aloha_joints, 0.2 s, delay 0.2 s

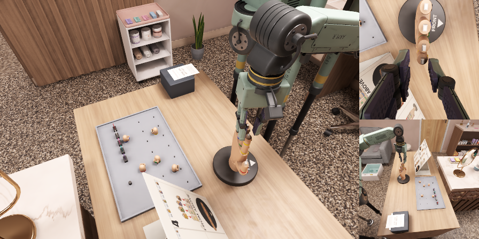R joints -105 111 69 100 65 105 -67, 515 352 232, 1 0 -100, -91 42 -1, 25. Torso joints 610. Base. Camera 815 594 658, -30 -61 -74, -88 47 -3
[-1.838, 1.930, 1.207, 1.738, 1.140, 1.835, -1.167, 0.21, 0.610, 0.000, 0.000, 0.000]

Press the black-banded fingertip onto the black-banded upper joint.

[-1.645, 1.968, 1.245, 1.683, 1.127, 1.821, -1.181, 0.24, 0.610, 0.000, 0.000, 0.000]
